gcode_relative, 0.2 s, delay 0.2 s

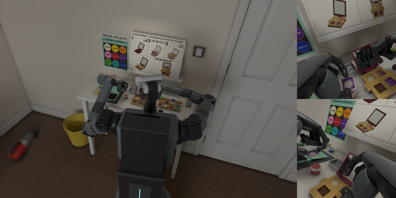R 590 117 65, 21 44 -88, 93 19 31, 12, tips 17 26 107, 26 67 110, 6 43 75, -13 40 66. L 602 249 82, 4 -44 -90, -96 24 -16, 13, tips 17 -25 108, 26 -65 109, 6 -44 69, -13 -41 60. Base. Camera -677 -51 1021, 79 7 -61, 13 -99 6

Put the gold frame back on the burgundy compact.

T1 G91 G1 X0.0 Y0.0 Z0.0 A0.0 B0.0 C0.0 S12.6
T1 M100 (thumb) 2.8 1.9 0.5
T1 M100 (index) 0.2 1.4 0.1
T2 G91 G1 X0.0 Y0.0 Z0.0 A0.0 B0.0 C0.0 S8.9
